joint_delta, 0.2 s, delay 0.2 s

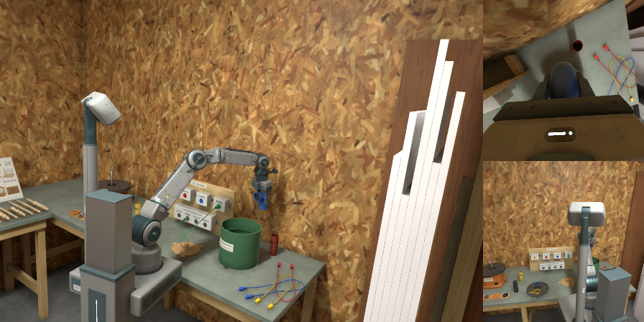R joints 11 42 -40 62 29 74 -15, 621 -334 306, 15 -8 -98, -51 -86 -1, 49. Torso joints 479. Base. Camera -1053 -821 892, 91 34 -22, 37 -93 8

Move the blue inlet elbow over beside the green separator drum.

R466614498409524480710497 B500500500
